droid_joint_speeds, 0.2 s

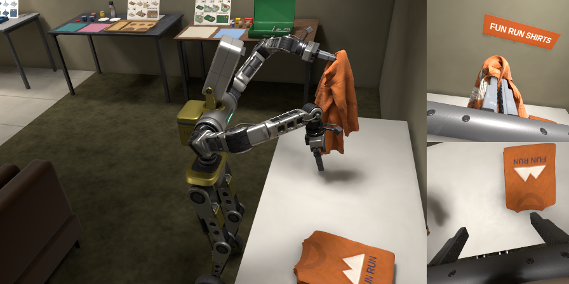R joints 126 34 -113 79 109 -84 40, 545 -200 1209, 25 0 -97, 0 -100 0, 110. L joints 141 45 -97 101 68 -65 59, 539 180 1467, 97 -8 -23, -8 -100 1, 5. Torso joints 477. Base. Camera 573 -1414 2133, -30 77 -57, 95 31 -9

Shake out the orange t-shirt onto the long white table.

[0.00, -0.02, 0.00, -0.02, 0.00, -0.01, 0.00, 0.00, -0.11, 0.15, -0.10, 0.31, -0.24, 0.06, 0.25, 1.00, -0.002, 0.000, 0.000, 0.00]
